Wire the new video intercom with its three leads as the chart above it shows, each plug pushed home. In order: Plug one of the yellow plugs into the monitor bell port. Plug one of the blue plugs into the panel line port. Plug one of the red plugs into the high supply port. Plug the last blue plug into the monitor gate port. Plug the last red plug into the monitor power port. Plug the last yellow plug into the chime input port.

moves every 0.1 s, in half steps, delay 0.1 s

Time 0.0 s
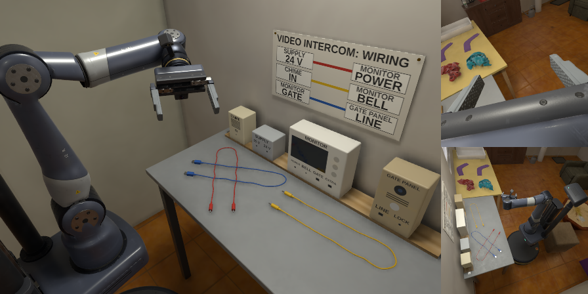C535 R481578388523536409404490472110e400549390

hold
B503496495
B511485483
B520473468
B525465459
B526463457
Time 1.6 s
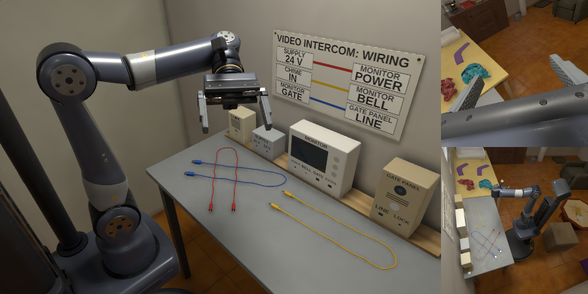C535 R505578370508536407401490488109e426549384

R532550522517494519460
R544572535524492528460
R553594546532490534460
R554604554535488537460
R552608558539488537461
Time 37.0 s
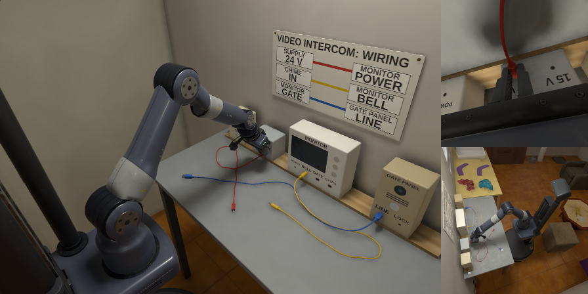C535 R532686496536589529436501577011e468578432

R513496511
R515498511
hold
hold
R502498502
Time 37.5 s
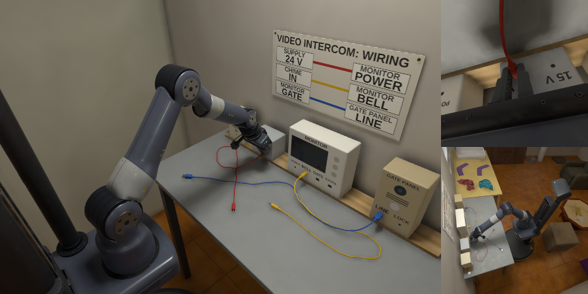C535 R533686497535589528436501577011e469579433

R496498496
R494498496
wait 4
R498498498500500500500
hold
hold
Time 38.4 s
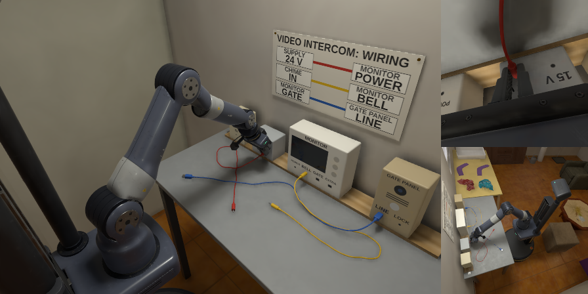C535 R533686497537588529437501577011e468578433

R498498498
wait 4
R500498498500500500518
hold
hold
hold
R496496496
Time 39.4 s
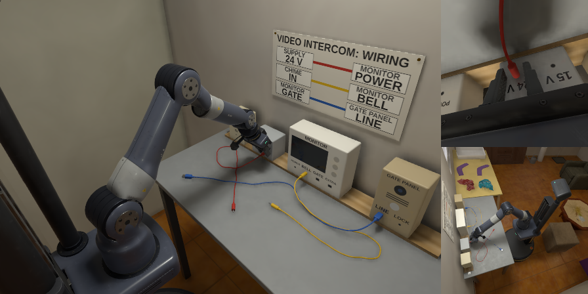C535 R533686497537588529437501577029e468578433

R489486491
R475474484500498502500
R450464476500490502500
R428464471500478500500
R430474477500464498500
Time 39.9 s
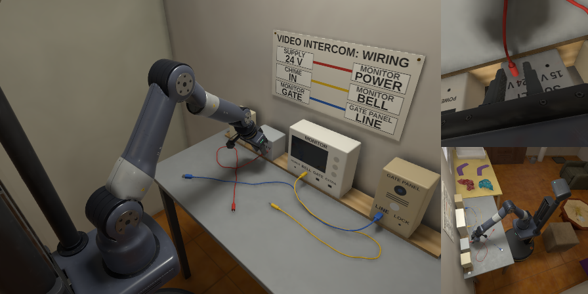C535 R527681494535589530434500575029e464572429

R439488486500452500500
R445496490500446500500
R447500490500442500500
R443502490500438500500
R437502489500434500500
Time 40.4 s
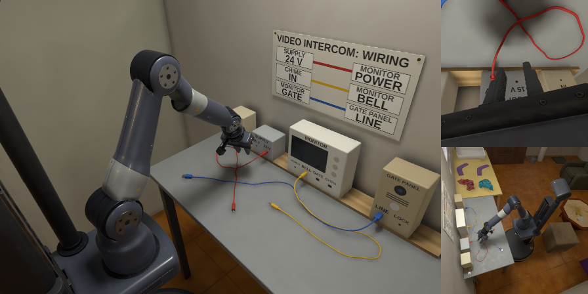C535 R510678490519588543408501539029e458565421

R433504489500432500500
R433506487500432500500
R433506485500432500500
R435506485500430500500
R435506483500430500500
